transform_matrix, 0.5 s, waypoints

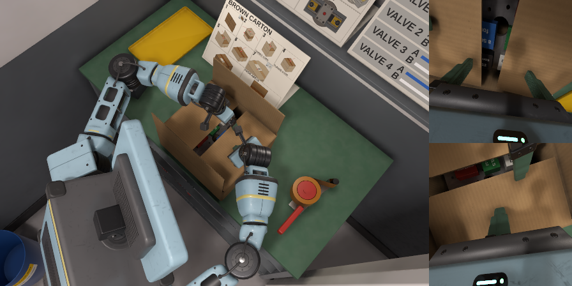R 543 178 1013, -2 50 -87, 94 31 15, 0. L 546 312 1011, 26 3 -97, -39 92 -7, 110. Base. Camera 261 -204 2199, 17 34 -93, 93 -38 3
right matrix: -0.345 0.938 -0.025 0.543 0.811 0.312 0.495 0.178 0.472 0.151 -0.868 1.013; gripper: 0.000
left matrix: -0.883 -0.392 0.258 0.546 -0.397 0.917 0.034 0.312 -0.250 -0.072 -0.966 1.011; gripper: 0.110
base: 0.000 0.000 0.000

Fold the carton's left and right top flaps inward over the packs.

right matrix: -0.345 0.938 -0.024 0.545 0.814 0.312 0.490 0.176 0.467 0.149 -0.871 1.011
left matrix: -0.880 -0.402 0.254 0.554 -0.405 0.913 0.042 0.297 -0.249 -0.066 -0.966 1.011
